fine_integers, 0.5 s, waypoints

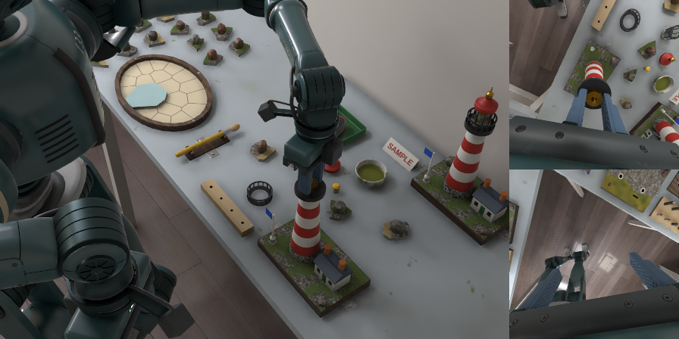R 347 -333 1176, 0 0 -100, 0 -100 0, 110. L 481 108 1027, 0 0 -100, 38 92 0, 25. Base. Camera 583 -626 1850, -18 66 -73, 97 26 -1
34704,-33254,117596,-31414,1,-5,11000,48054,10757,102692,-6132,-30758,-32,2485,0,0,0

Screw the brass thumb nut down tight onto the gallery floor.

34704,-33249,117593,-31414,1,-3,11000,48033,10851,102692,10954,-29370,-127,3985,-9,-22,0
